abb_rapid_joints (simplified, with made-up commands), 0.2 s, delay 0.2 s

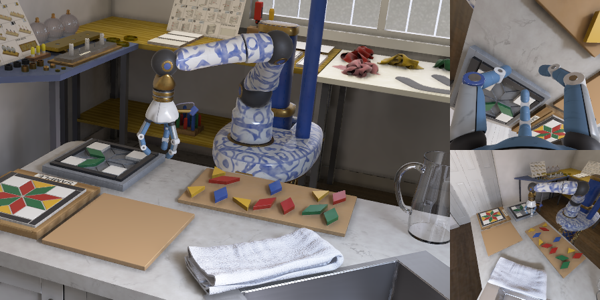R joints -34 51 -81 97 51 78 -62, 506 -132 85, 0 -1 -100, 99 12 0, 54, tips 0 -35 147, 30 17 147, -30 17 147. Torso joints 523. Base. Camera 2135 602 789, -88 -29 -36, -34 94 7
MoveAbsJ [-34.4,50.9,-81.2,97.0,51.3,78.1,-62.2], v10, fine, tool0;
g_MoveTo 53.7;
Set_thumb [0.0,-34.7,146.8];
Set_index [30.3,17.5,146.7];
Set_middle [-30.2,17.5,146.8];
Set_torso [523.5];
Set_base [0.0,0.0,0.0];

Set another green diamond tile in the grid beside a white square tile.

MoveAbsJ [-48.8,49.3,-82.0,100.1,50.2,76.9,-63.3], v300, fine, tool0;
g_MoveTo 54.1;
Set_thumb [0.0,-34.8,146.8];
Set_index [30.4,17.4,146.6];
Set_middle [-30.8,17.4,146.8];
